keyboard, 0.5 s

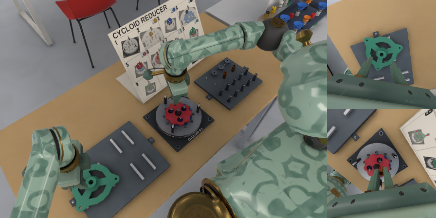R 27 636 468, 1 100 1, -28 -1 96, 13. L -246 637 198, -1 100 0, -20 0 98, 50. Base. Camera 754, -2 83 56, 100 2 0

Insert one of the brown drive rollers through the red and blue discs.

R> a8 f12 s8 x5
